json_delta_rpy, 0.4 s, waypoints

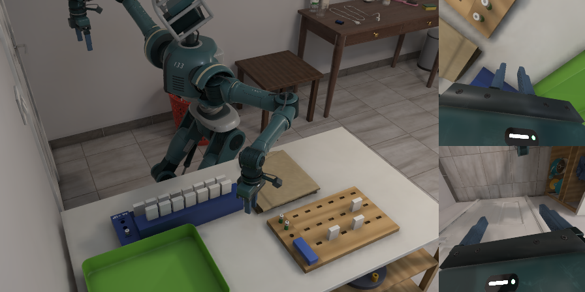R 381 -293 417, 0 0 -100, 0 100 0, 110. L 210 670 141, -1 3 -100, 93 38 1, 26. Base. Camera 842 1407 1141, -45 -65 -61, -83 56 0

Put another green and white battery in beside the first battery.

{"right": {"position": {"x": 0.0, "y": 0.1, "z": 0.0}}, "left": {"position": {"x": -102.1, "y": 59.2, "z": -22.1}, "rotation": {"roll": -1.5, "pitch": -0.5, "yaw": 0.0}}, "base": {"forward": -0.1, "left": 0.0, "turn_left": 0.0}}
